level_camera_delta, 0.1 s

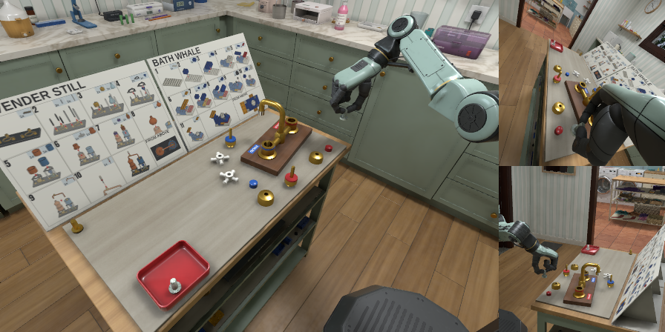R 310 422 763, -4 100 -1, -97 -4 -24, 0, tips 22 40 128, 25 66 130, 8 54 76, -13 52 68. Base. Camera 561, 2 65 76, 100 -4 0

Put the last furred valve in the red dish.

R500500500500500500499t501507497i501493496m500500500r500499500 B500500523
